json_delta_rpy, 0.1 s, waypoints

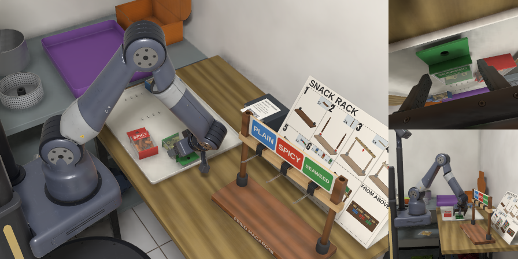R 404 -90 43, 9 66 -74, -99 13 0, 80. Base. Camera -328 -943 1121, 50 55 -67, 74 -68 0

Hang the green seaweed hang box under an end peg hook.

{"arm": {"position": {"x": 1.9, "y": 10.7, "z": -16.9}, "rotation": {"roll": -0.1, "pitch": -0.1, "yaw": 0.0}}}
